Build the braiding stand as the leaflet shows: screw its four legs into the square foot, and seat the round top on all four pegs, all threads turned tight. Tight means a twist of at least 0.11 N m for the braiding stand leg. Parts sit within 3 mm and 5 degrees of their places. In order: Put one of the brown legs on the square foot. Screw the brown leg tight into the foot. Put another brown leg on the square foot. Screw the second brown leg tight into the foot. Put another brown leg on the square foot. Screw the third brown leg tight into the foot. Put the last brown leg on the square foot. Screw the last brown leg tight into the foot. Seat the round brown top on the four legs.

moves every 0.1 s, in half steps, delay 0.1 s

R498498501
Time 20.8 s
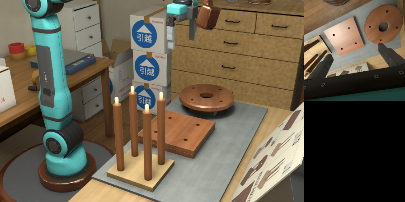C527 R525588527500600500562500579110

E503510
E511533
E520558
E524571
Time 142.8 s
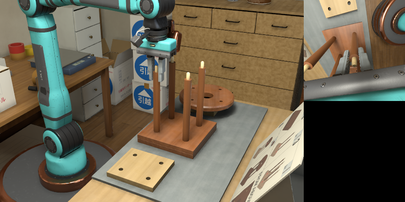C527 R504608502500600500424500565021

R498498501500654500500
R499498502500654500500
R499498502500654500500
R500498502500652500500
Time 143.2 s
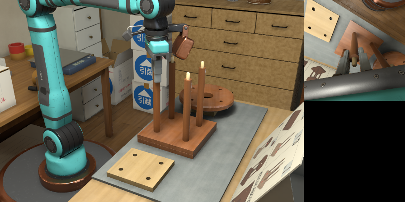C527 R504608502500600500497500600021

R498498502500652500500
R498498502500654500500
R498498501500654500500
R498498501500654500500
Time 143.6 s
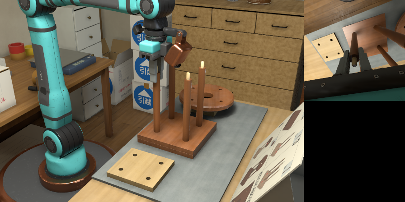C527 R504609502500600500579500561021

R499498501500654500500
R499498502500654500500
R499498502500654500500
R500498502500654500500
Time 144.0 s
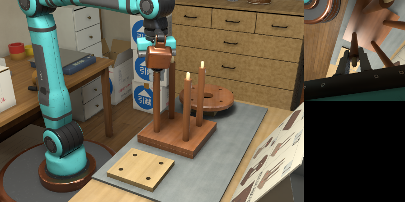C527 R504609502500600500600500493021

R498498502500654500500
R498498501500654500500
R498498501500652500500
R498498501500652500500
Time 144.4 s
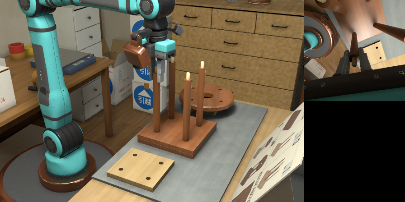C527 R504609503500600500553500415021

R499498502500654500500
R499498502500654500500
R498498501500646500500
R498498500500606500500
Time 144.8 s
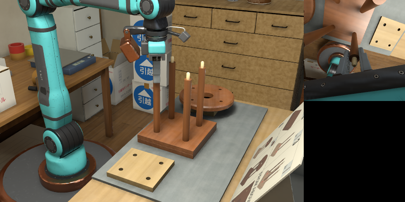C527 R504609503500600500474500403021

R498498500500562500500
hold
hold
hold
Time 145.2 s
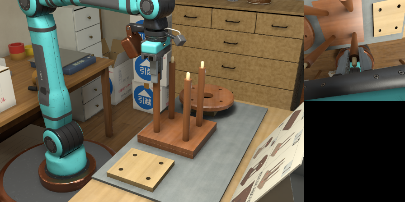C527 R504609502500600500457500410021

hold
R498498501500500500510
R498498501500500500509
hold
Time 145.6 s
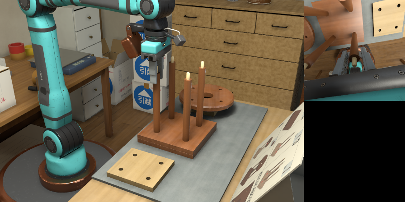C527 R504609502500600500457500410030

hold
R499498503500494500500
R499498503500462500500
R498498501500426500500
R498498501500396500500
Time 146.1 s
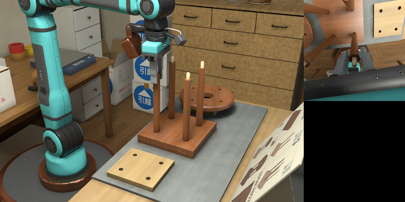C527 R504609502500600500479500402030

R498498501500382500500
R498498502500376500500
R498498502500376500500
R500498502500374500500
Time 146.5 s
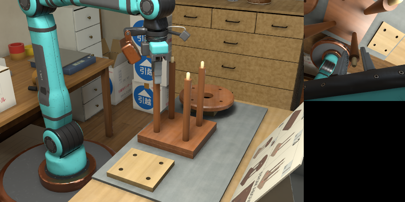C527 R504609502500600500536500407030

R499498502500374500500
R499498502500374500500
R499498502498382499500
R498498501499414498500
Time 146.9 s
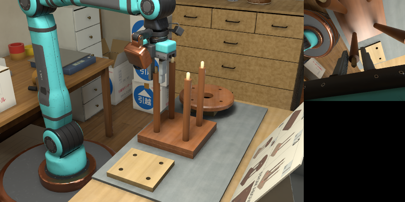C527 R504609503499600500587501450030

R498498501499450498500
hold
R498498501500494500470
R498498501500498500500
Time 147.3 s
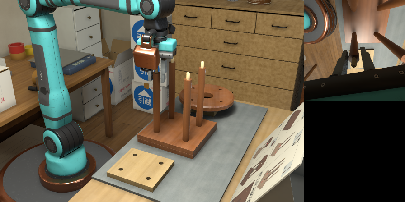C527 R504609503500600500595500470021

hold
hold
R498496501500508500500
R498498501500546500500
R498498501500590500500
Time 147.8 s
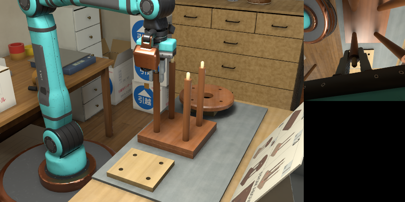C527 R504609502500600500594500465021

R498498501500624500500
R498498501500640500500
R498498501500646500500
R499498502500646500500
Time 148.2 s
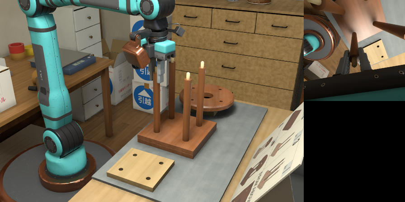C527 R504609502500600500557500418021

R499498502500636500500
R499498502500624500500
R500498502500604500500
R498496502500586500500
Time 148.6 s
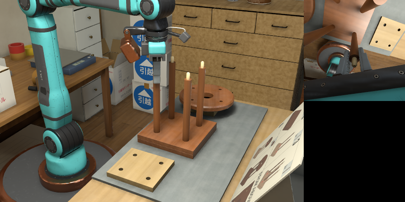C527 R504609503500600500488500401022

R498496500500558500500
hold
hold
hold
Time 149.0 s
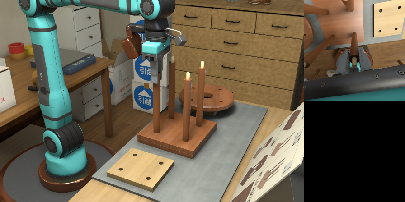C527 R504609502500600500459500409021

hold
hold
R499498503500502500523
hold
hold
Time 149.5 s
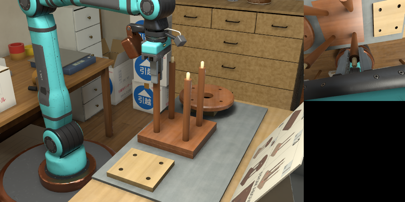C527 R504609503500600500458500409040

R498498501
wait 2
R498482501500490500500
R498464501500478500500
R498438501499454498500
